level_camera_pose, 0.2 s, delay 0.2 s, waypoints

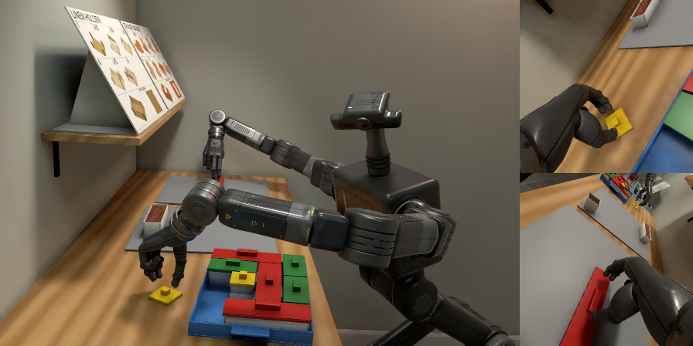R -134 462 1696, 0 100 -1, 1 -1 -100, 68, tips 15 6 125, 24 88 125, 6 88 125, -10 40 66, -21 39 59. L -168 468 871, 0 100 0, 87 0 -50, 36, tips 15 -21 124, 24 -72 126, 6 -73 125, -10 -40 66, -22 -39 60. Base. Camera 1365, 2 25 97, 100 -7 0
R466615674500600499501499400068t500500500i500500500m500500500r500500500l500500500 L458617468500600500587500450036t500500500i500500500m500500500r500500500l500500500 B500500500

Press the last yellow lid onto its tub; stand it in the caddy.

R466616676500600500502500400068 L458618468500600500587500451035t500499500m500502500r500500499
